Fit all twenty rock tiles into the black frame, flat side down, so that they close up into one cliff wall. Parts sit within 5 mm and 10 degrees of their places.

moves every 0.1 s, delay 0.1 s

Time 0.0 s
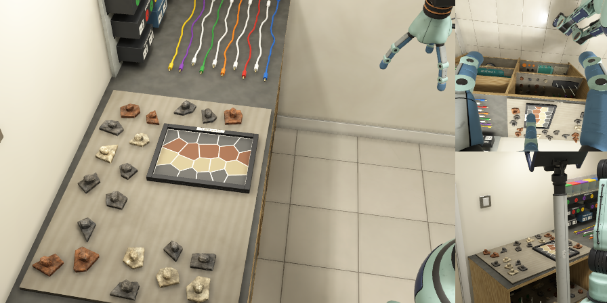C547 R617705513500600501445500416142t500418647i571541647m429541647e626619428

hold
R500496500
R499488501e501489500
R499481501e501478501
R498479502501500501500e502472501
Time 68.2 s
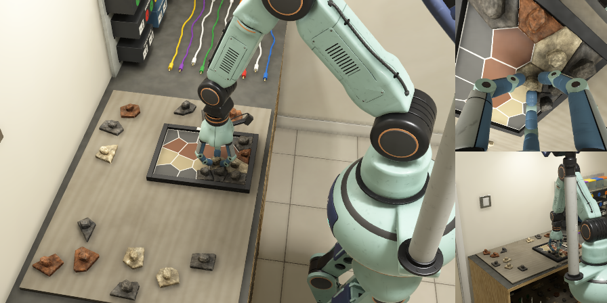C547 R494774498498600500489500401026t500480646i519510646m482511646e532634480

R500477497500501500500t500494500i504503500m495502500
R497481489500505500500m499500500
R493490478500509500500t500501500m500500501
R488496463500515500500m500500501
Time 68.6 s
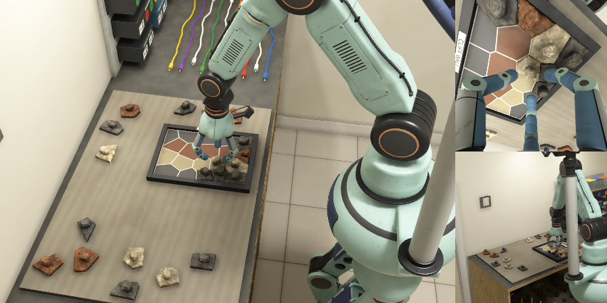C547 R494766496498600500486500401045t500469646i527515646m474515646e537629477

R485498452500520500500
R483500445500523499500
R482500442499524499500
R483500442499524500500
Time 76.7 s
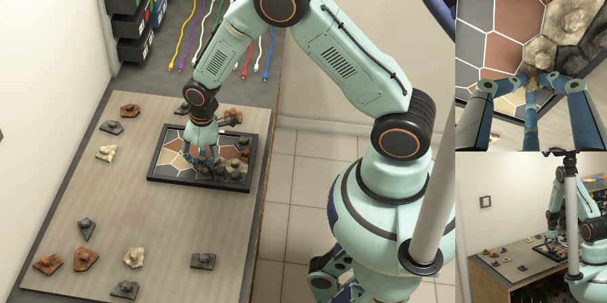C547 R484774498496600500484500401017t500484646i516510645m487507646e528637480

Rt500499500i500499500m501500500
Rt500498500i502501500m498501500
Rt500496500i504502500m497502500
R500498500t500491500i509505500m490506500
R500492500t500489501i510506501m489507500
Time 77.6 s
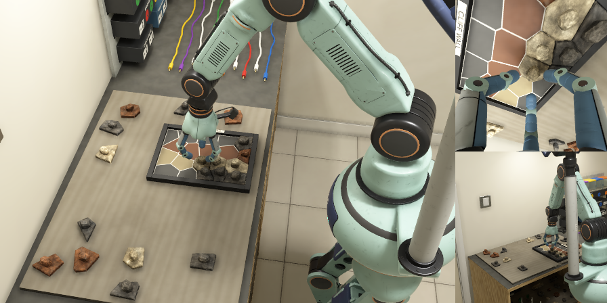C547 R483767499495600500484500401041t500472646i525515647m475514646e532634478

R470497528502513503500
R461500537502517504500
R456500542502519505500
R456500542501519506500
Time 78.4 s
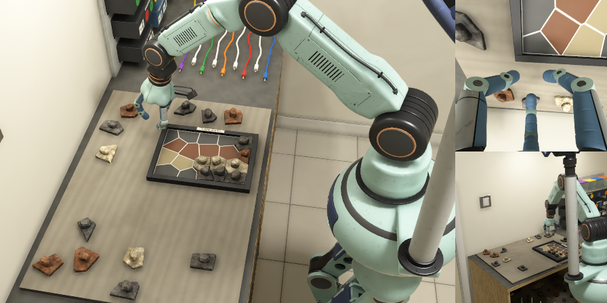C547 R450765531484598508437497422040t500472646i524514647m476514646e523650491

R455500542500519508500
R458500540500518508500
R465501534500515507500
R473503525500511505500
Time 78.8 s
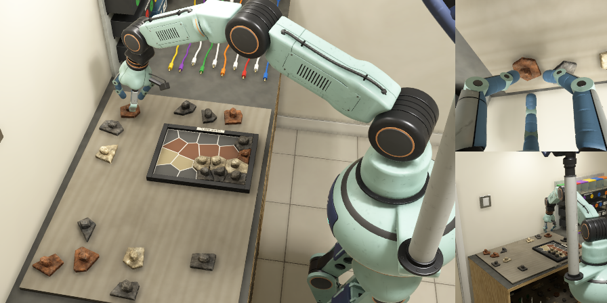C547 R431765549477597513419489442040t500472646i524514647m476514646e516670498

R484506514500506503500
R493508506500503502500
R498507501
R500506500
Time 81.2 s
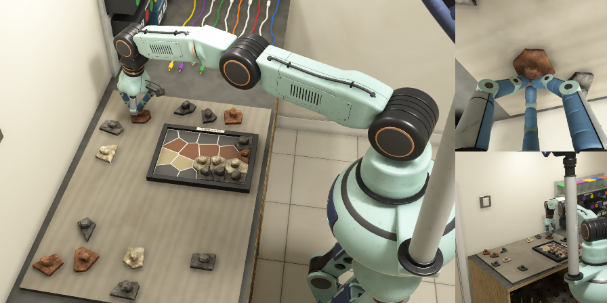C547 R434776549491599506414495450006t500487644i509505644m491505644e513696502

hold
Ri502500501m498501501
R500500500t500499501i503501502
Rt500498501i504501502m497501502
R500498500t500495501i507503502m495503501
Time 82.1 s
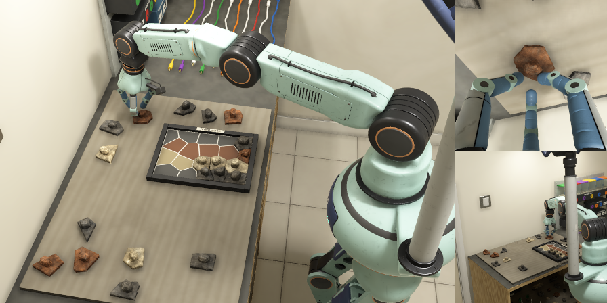C547 R435773549492600505414496450029t500476647i519511646m481511646e513694502

R505491496498497497500
R507497494497496496500
R508499493497495496500
R507500495498496497500
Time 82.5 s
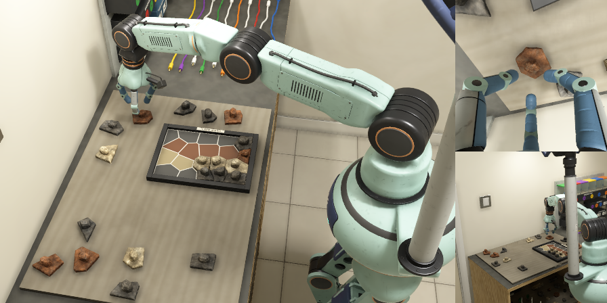C547 R437769548495600503415497447043t500470647i526515646m475515647e513691502

R504500497499498498500
hold
hold
hold
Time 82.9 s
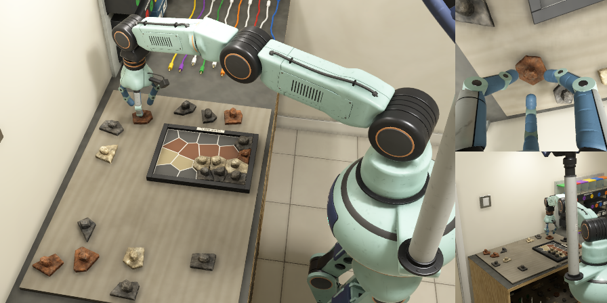C547 R439770546499600500417499444043t500470647i526515646m474515647e513691502

R501504499500498499500t500505500i496497500m505497500
R502509499500497499500
R502514499500497499500t500505500m505497500
R502516499t500505500i496498500m505497500
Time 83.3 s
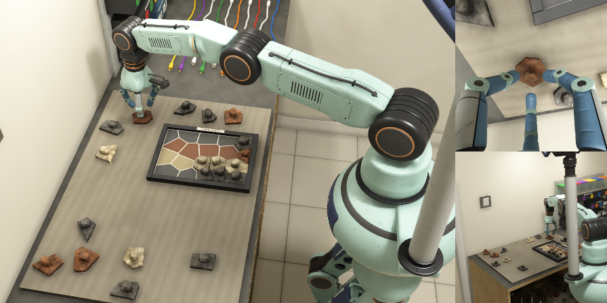C547 R439771546499600500419500442037t500474647i524514647m477513647e513692502

R501512499t500505500i496498500m505497500
R500506500t500505500i496498500m505497500
Rt500505500i496498500m505497500
R500501500t500505500i496498500m505497500
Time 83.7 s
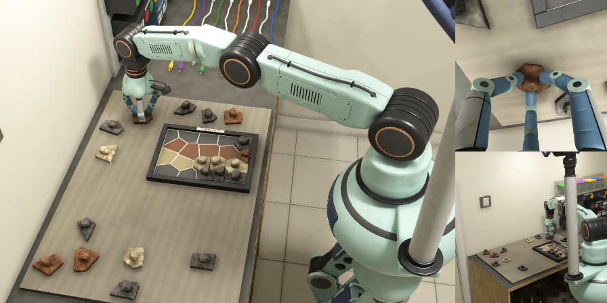C547 R440776546500600501420500440026t500479647i519511647m483510647e513695502

Rt500500499i496498500m505497500
Rt500499499i496497500m501499499
Ri496497500
Rt500503499i498499499m505497498
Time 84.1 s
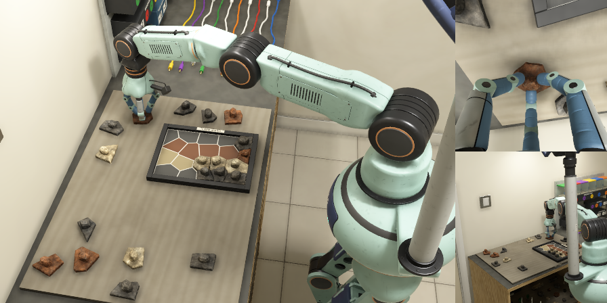C547 R439776546500600501420500440021t500480646i515509647m485509647e513695502

Rt500508498i492496496m512494495
Rt500513495i487493492m518490491
Rt500514494i485491490m519489489
Ri485491491
R500500500i485492491m517489490
R500496500
R500489500t500510495i487493493m515491492
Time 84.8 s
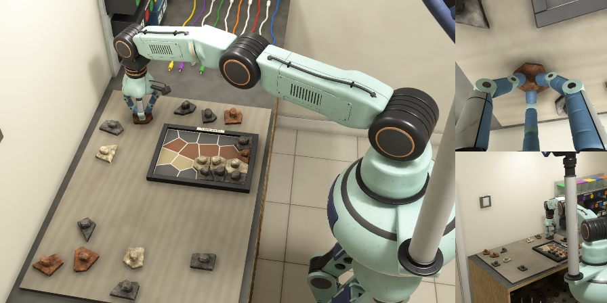C547 R439776546500600501420500440017t500482646i514508646m487508647e513695502

R500476500t500508497i490495495m512492494
R502468499500501500500
R508472495500506500500t500509496i489494494m513491493
R517484491500513500500t500511495i488493493m515491491
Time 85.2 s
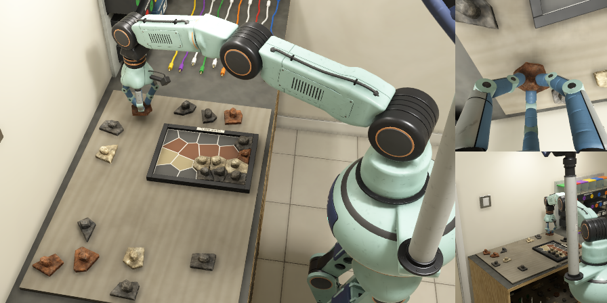C547 R440766545500600501419500442018t500481647i514508646m486508647e513688502

R529492484500522500500t500513494i486492492m517490490
R541496477500530500500m518489490
R550499472500536499500i485492492m517489490
R556500469499540499500
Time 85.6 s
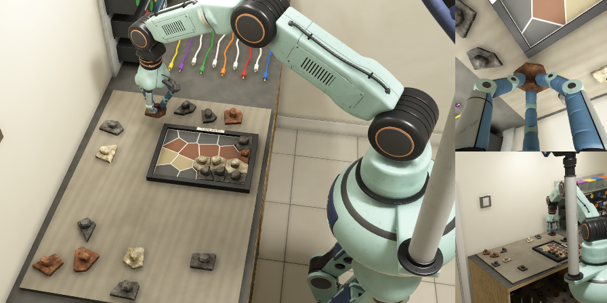C547 R454763537499600501403499475017t500482646i514508646m487508647e519663498

R558500468499542499500
R559500467499543499500
R558501468499543499500
R558501468499543498500
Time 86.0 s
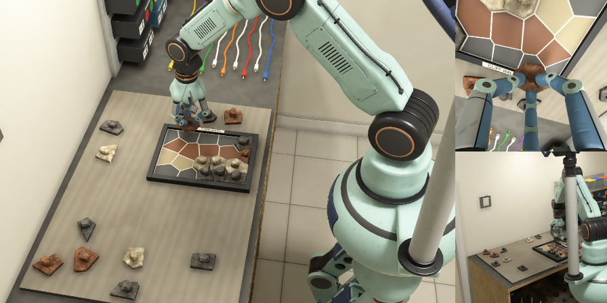C547 R478763523499600501407499537017t500482646i514508646m486508647e530641491

R554500470499540498500
R548500474500535499500
R532502482500524499500
R518504490499514499500
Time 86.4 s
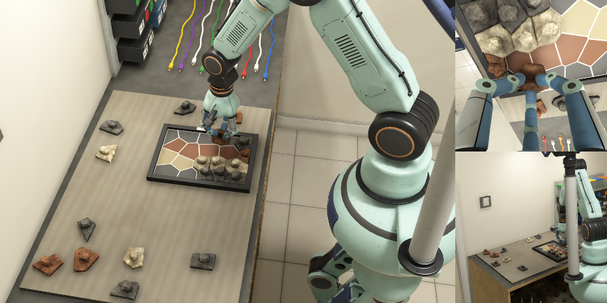C547 R500763511500600501441499581017t500482646i514508646m486508647e540629485

R507510496499506499500
R502516499
R500515500
R500509500
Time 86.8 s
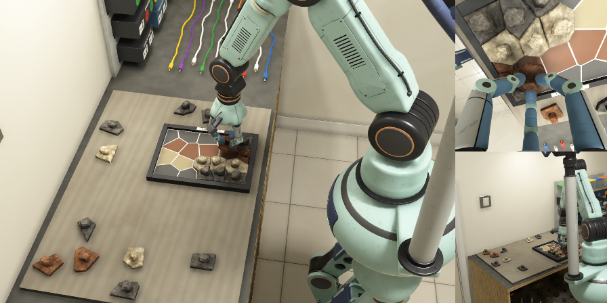C547 R503768510500600500448500585017t500482646i514508646m486508647e540630485

R500505500
hold
hold
hold
R499501500500499499500
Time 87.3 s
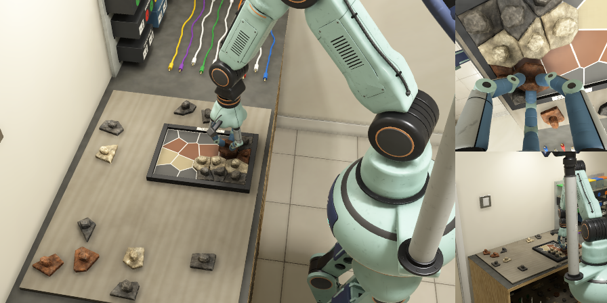C547 R503770510500600500448500585017t500482646i514508646m486508647e538631486

R497503500500498498500
R497504500
R499505500
R500505500
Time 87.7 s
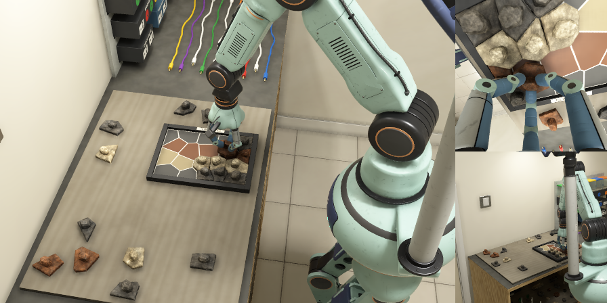C547 R502772510502600500446501584017t500482646i514508646m486508647e536633486

R500505500
R501504499
R502503497
R503502496
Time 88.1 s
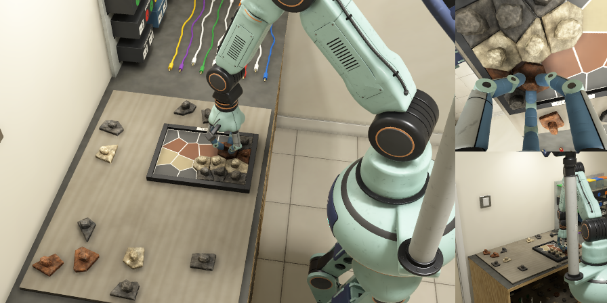C547 R502774509502600500446501584017t500482646i514508646m486508647e535634487

R502502497
R501502498
hold
R500500500
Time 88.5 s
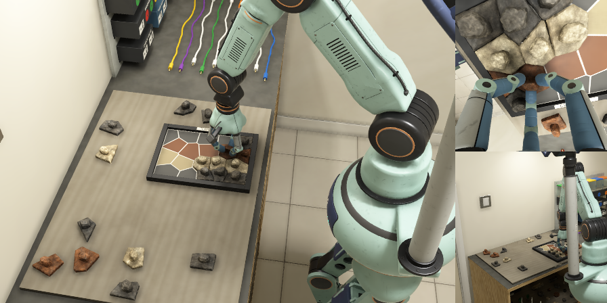C547 R503774508502600500446501584017t500482646i514508646m487508647e535634487

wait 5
Rt500511495i488494494m513490493
R500501500t500504499i495498498m505496498
Rt500499500i501500500m499500500
Rt500497500i503501500m497502500
R500497500t500495500i504502500m496503500
R500492500t500487500i512507500m486508500
R500483499t500490500i510507500m488507499
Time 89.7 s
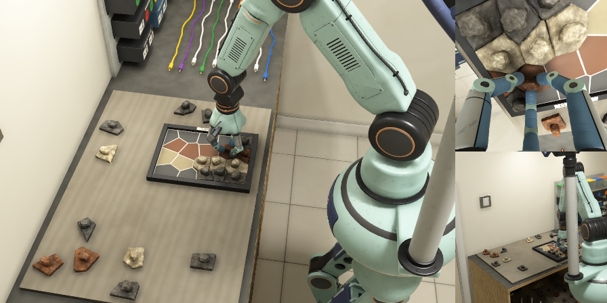C547 R503774508502600500446501584023t500478647i516509646m484509647e535634486

R499477497t500494499i508505500m492505499
R494481489500503500500t500499500i503502500
R488490478500506500500t500501500
R481496465500509500500
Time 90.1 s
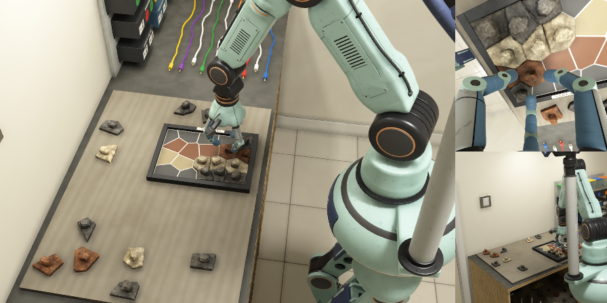C547 R502766506502600500448501585045t500469646i526515646m474515646e539629483

R475499454500512500500
R472500448500514500500
R472500447500514501500
R471500446500514501500
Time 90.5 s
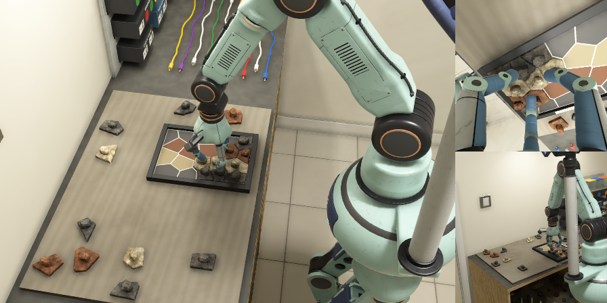C547 R492765488502600500463501593044t500470647i526515646m474516646e535629473

R471500446500514501500
R470501445500514501500
R470500445500514501500
R471500446500515500500
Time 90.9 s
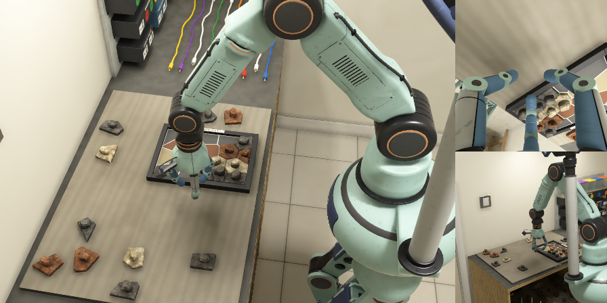C547 R479765464501600501483499599044t500470647i526515646m474516646e529632460

R471500446499515501500
R471501446499514501500
R471500447500514501500
R471500446500514501500
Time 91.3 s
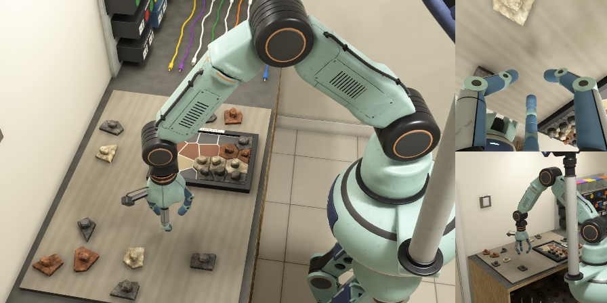C547 R466765440501600501505499600044t500470647i526515646m474516646e524638448

R471500446500514501500
R471500447499514501500
R474500451499513501500
R478501459499511501500
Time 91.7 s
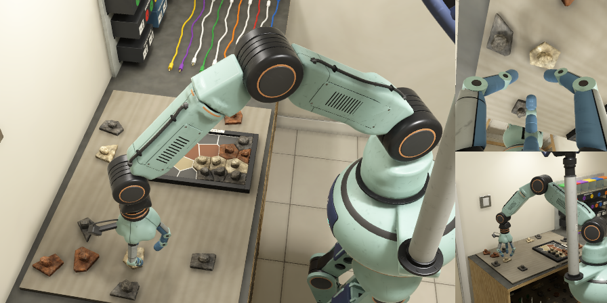C547 R453765417500600501526499597044t500470647i526515646m474516646e518648436

R485503472500507501500
R491507485500504500500
R497510495
R499509499
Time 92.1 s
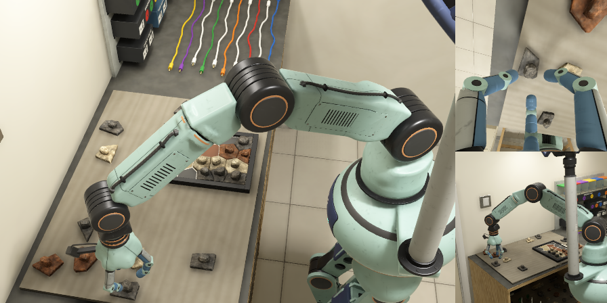C547 R446766403500600501537499593044t500470647i526515646m474516646e515658429

R500506500
hold
hold
hold
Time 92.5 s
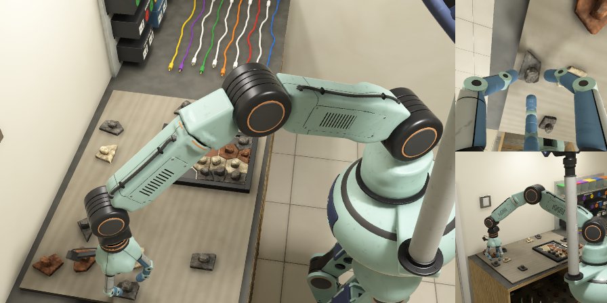C547 R445769403500600501537499593044t500470647i526515646m474516646e514659428

R499504500499500501500t500505500i496498500m503498500
R499509500
R499514500499500501500t500505500m503498500
R500516500t500505500i496498500m503498500
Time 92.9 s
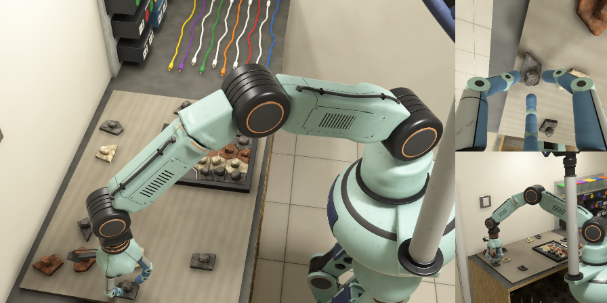C547 R445772403499600500537500593038t500474647i523514646m476514646e513660429

R500512500t500505500i496498500m503498500
R500506500t500505500i496498500m503498500
Rt500505500i496498500m504498500
Rt500505500i496498500m504498500
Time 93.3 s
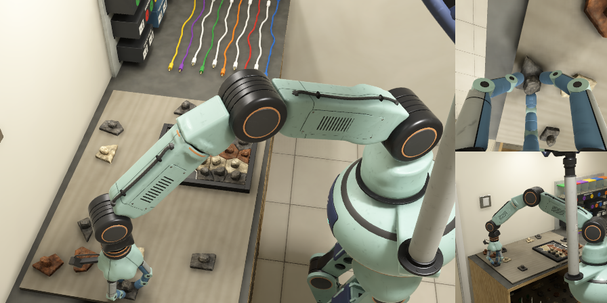C547 R445776403499600499537501593028t500480647i519511646m479512646e512663428

Rt500505500i496497500m504498500
Rt500505500i496497500m504498500
Rt500499500i501500500m501499500
R500501500t500505497i494496496m505496497
Rt500510495i487492493m511493494
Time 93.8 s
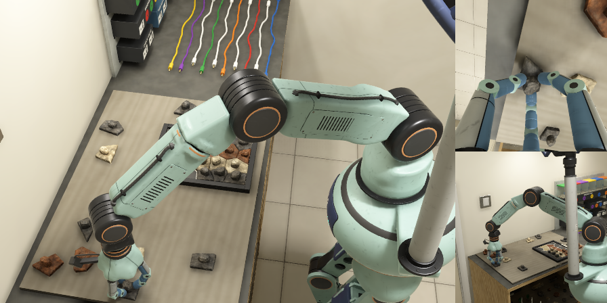C547 R445776403499600499537501593023t500483647i518510647m482511647e512663428

Rt500512494i485491492m513492493
Rt500509496i488493494m510494495
Ri489493495
R500499500
R500495500
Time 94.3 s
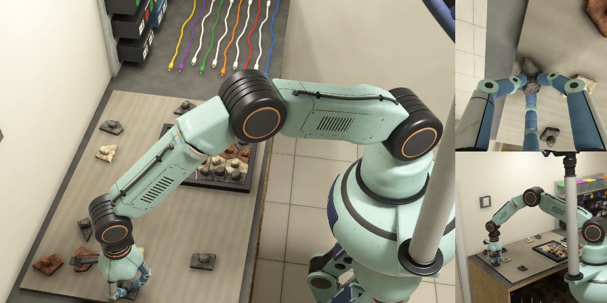C547 R445776403499600499537501593020t500484646i516510646m483510646e512663428

R500488500
R500477500
R501469502500499500500
R504474509500493500500t500510495i488492493m512494494
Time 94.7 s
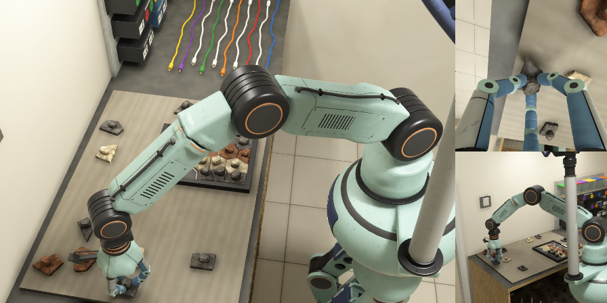C547 R445771403499600499537501593020t500484646i516510646m483510646e514660429

R508483518500486500500t500511495i486491492m514493493
R515492533500474500500t500512494i484490491m515492492
R521497547500463499500
R525499554500458499500
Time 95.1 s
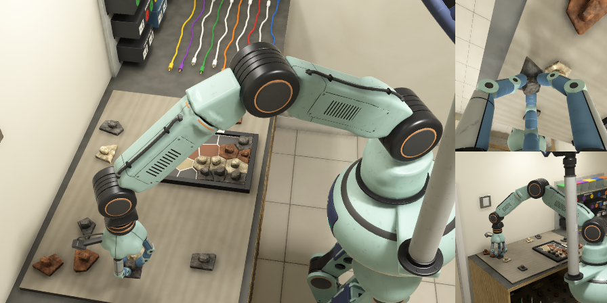C547 R449763411498600499515501599019t500484646i516510646m483510646e518650434

R527500558500454500500
R527500559501453500500
R527500558501454499500
R527500559500453499500
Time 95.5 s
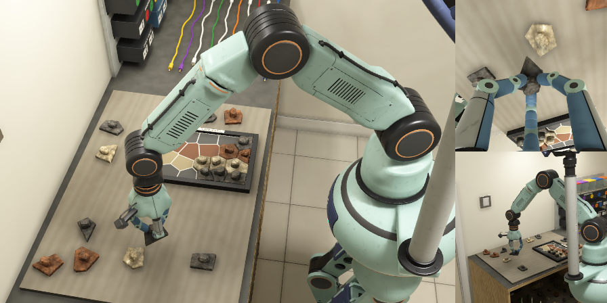C547 R460763436499600499451500587019t500485646i516510646m483510646e523640447

R528500560500452499500
R527500558501453500500
R527499558501452500500
R526499557500453499500
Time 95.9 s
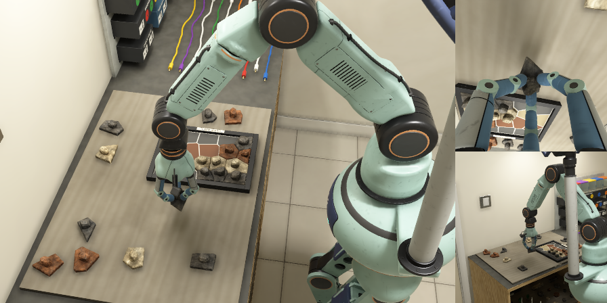C547 R473763462500600499406500534019t500485646i516510646m483510646e528633460

R526500558500453499500
R526500559501453499500
R526500558501453499500
R527500559500453499500
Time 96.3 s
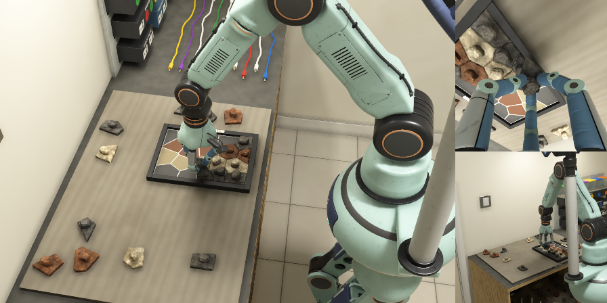C547 R485763487501600499406500465019t500485646i516510646m483510646e534630472

R526500558500454500500
R524500553501457500500
R520500543501465499500
R512502528501476499500
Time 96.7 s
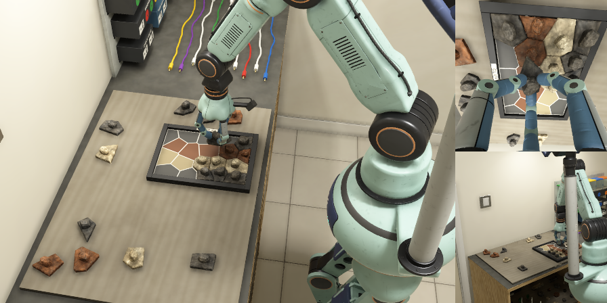C547 R496763512501600500448500415019t500485646i516510646m483510646e539630484

R505505514501488500500
R502511505501495500500
R500516501
R499514500
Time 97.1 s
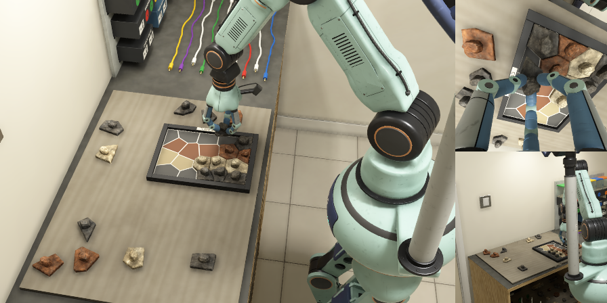C547 R500765520501600501469501405019t500485646i516510646m483510646e539631489

R500508500
R500504500
hold
hold
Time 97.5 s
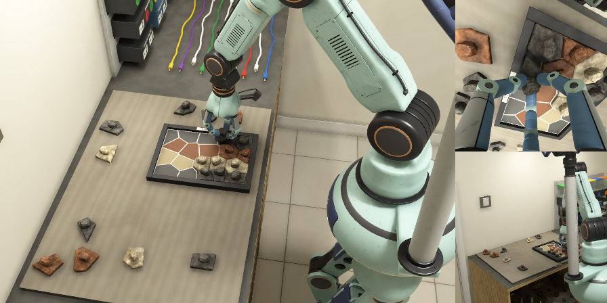C547 R500770520501600501470502405019t500485646i516510646m483510646e537634491

hold
R501500500
R503502500500501501500
R503504501
R501505501501501501500
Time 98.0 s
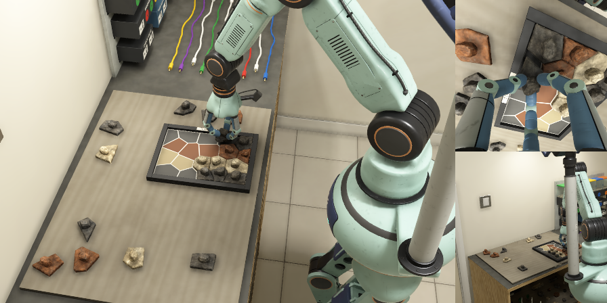C547 R500770520501600501469501405019t500485646i516510646m483510646e537634491

R500505500
R500505500500500500500
R501505500
R503504500
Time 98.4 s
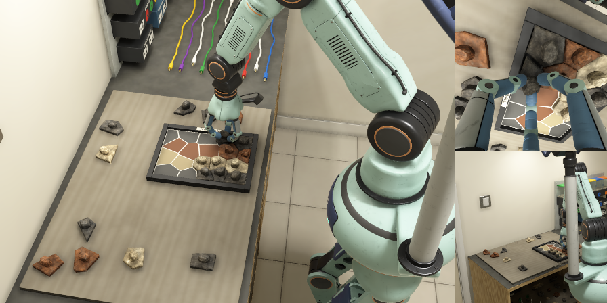C547 R501773520500600502468502405019t500485646i516510646m483510646e536635492

R504503500
R502502500
R501502500
hold
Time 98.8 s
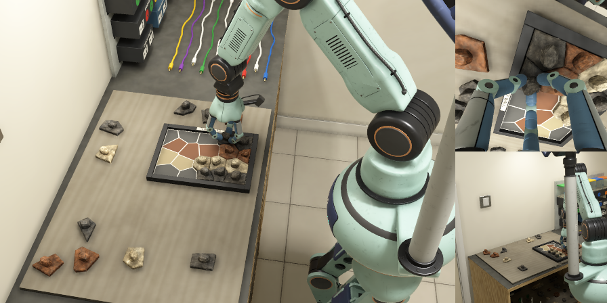C547 R502774520500600502468502405019t500485646i516510646m483510646e536636492

hold
Rt500511495i486491492m514493493
R500501500t500505498i494496497m506497497
Rt500499500i501500500m499500500
Rt500497500i502501500m498501500
R500497500t500495500i504502500m496502500
R500491500t500487500i510506500m490506500
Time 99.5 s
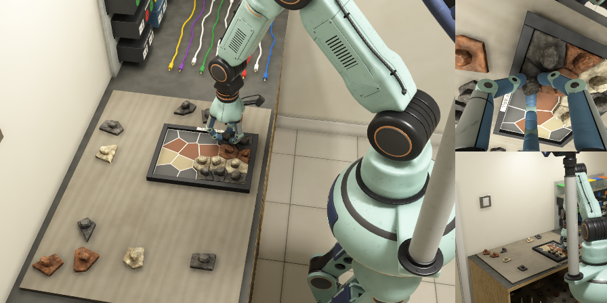C547 R502774520500600502468502405023t500483646i517510646m482511646e536636492

R500482501t500488500
R501477504500499500500i506503500m495503501
R503482514500496500500t500497500
R504490527499494500500
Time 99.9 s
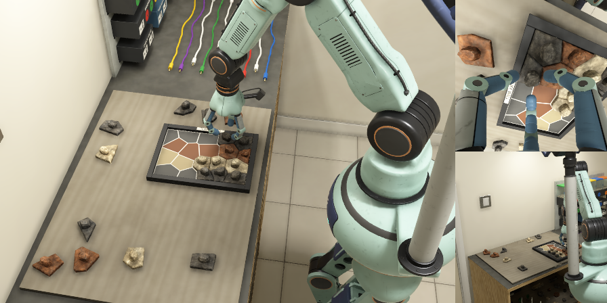C547 R502768521500600502469502405044t500470646i526515646m473516646e540632490

R506497541499491500500
R508500549499489500500
R508501545499490500500
R506502535500492500500
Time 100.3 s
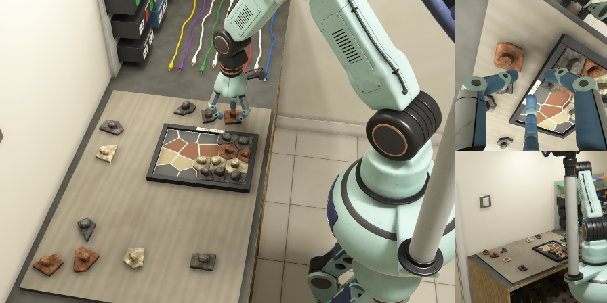C547 R505765537500600500481500402044t500470646i526515646m474515647e543634498

R503507519501495500500
R501510507
R500509502
R500506500
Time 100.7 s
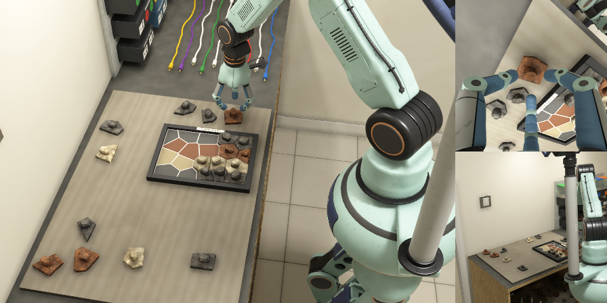C547 R507768547500600500489500401044t500470646i526515646m474515647e543638504

R500503500
hold
hold
R499504500t500504500i496498500m504497500
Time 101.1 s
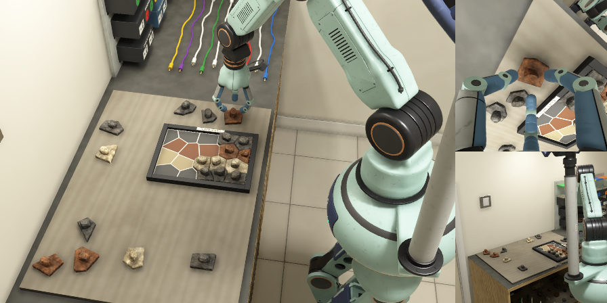C547 R507769547500600500489500401044t500470646i526515646m474515647e542639505

R499509500
R500514500t500504500m504497500
R500516500t500504500i496498500m505497500
R500512500t500504500i497498500m505498500
